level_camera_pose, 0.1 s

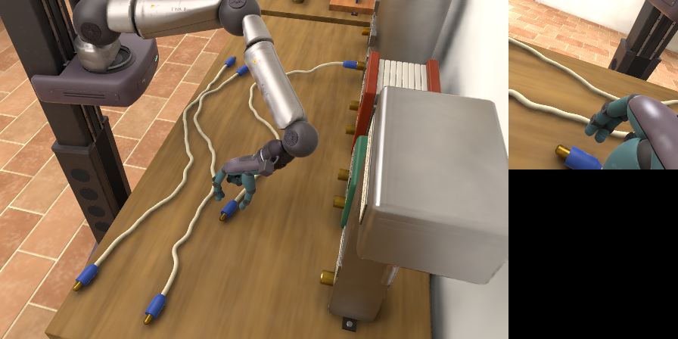R -55 752 635, -22 95 -24, -89 -9 45, 44, tips 15 17 124, 23 76 126, 7 76 125, -10 40 66, -21 39 59. Base. Camera 803, 0 71 70, 100 0 0
R486688409478595476411491545044t500500500i500500500m500500500r500500500l500500500 B500500500

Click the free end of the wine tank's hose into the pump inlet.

R486688409478594476411491545044r500501499
